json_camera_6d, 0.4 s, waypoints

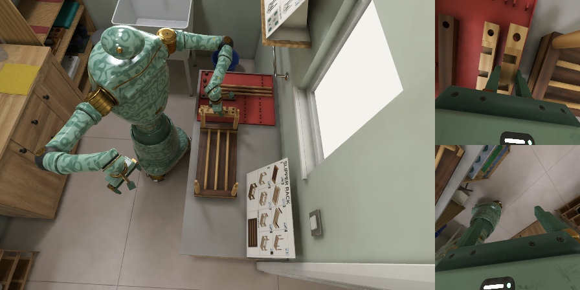R -365 143 1011, -3 42 91, -56 74 -37, 110. L 24 -193 1452, 23 43 87, -5 90 -43, 29. Base. Camera 1297, 3 -43 -90
{"right": {"position": [-0.365, 0.143, 1.011], "rotation": [0.827, 0.520, -0.212, -0.560, 0.741, -0.369], "gripper": 0.110}, "left": {"position": [0.024, -0.193, 1.452], "rotation": [0.972, -0.058, -0.226, -0.047, 0.900, -0.434], "gripper": 0.029}, "base": [0.000, 0.000, 0.000]}

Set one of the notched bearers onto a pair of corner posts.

{"right": {"position": [-0.365, 0.143, 1.011], "rotation": [0.827, 0.520, -0.213, -0.560, 0.741, -0.370], "gripper": 0.110}, "left": {"position": [0.027, -0.256, 1.320], "rotation": [0.973, -0.059, -0.224, -0.045, 0.901, -0.432], "gripper": 0.000}, "base": [0.000, 0.000, 0.000]}
